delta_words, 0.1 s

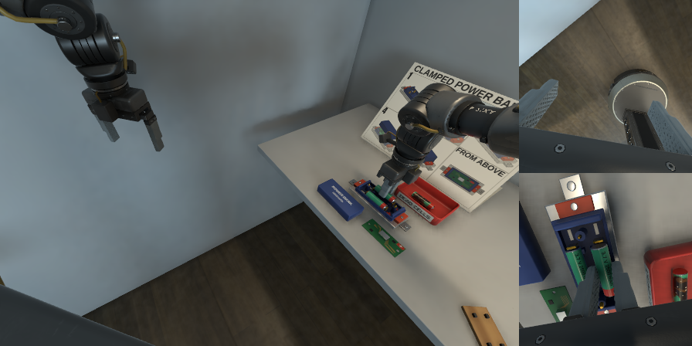R 371 536 450, 0 100 0, 86 0 51, 17. L -283 337 434, 0 100 0, 96 0 -29, 110. Camera 584, 0 72 70, 100 0 0

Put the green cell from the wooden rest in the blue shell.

R down 8 near 1 close 17 L right 0
